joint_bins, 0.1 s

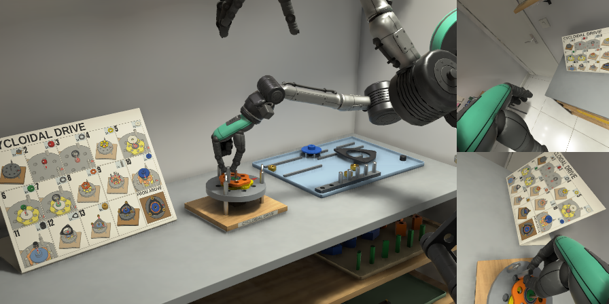R joints 35 40 -27 92 35 -70 22, 582 -277 938, 1 0 -100, 100 2 1, 1, tips 15 34 125, 16 56 126, 6 45 63, -11 43 56, -22 42 50. L joints 98 27 -38 79 52 -115 30, 540 188 1365, 0 1 -100, -100 0 0, 96, tips 15 12 123, 21 -106 124, 4 -106 125, -13 -107 122, -28 -104 102. Torso joints 329. Base. Camera 624 1384 1572, -3 -94 -34, -100 3 0

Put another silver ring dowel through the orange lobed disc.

128 128 128 127 128 129 128 0 128 128 128 128 128 128 128 128 128 128 128 128 128 128 128 128 128 128 128 128 128 128 255 128 128 128 128 128 128 128 128 128 128 128 128 128 128 128 128 128 128 128
